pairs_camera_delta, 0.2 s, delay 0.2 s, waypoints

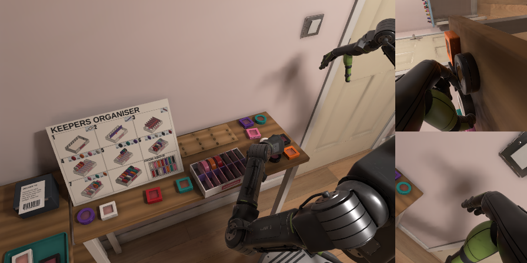R 544 -234 1032, 1 73 69, -54 -58 61, 96, tips 15 -12 123, 21 106 124, 4 106 125, -13 107 122, -28 104 102. L 307 61 1134, -9 -12 99, -99 9 -8, 30, tips 15 -15 124, 15 -76 125, 7 -44 67, -10 -40 60, -21 -40 54. Base. Camera 1621, -1 -73 -69

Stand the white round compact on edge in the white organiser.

R: position x=+0 y=+0 z=+0 rotation rx=+0.1 ry=+0.0 rz=+0.0 | L: position x=-10 y=-22 z=-21 grip=-14 thumb thumb_x=+1 thumb_y=-13 thumb_z=-1 index index_x=+1 index_y=+11 index_z=-2 middle middle_x=+0 middle_y=-1 middle_z=-4 ring ring_x=+0 ring_y=-1 ring_z=-3 little little_x=+0 little_y=-1 little_z=-2 | base forward=+0 left=-1 turn_left=+0.0
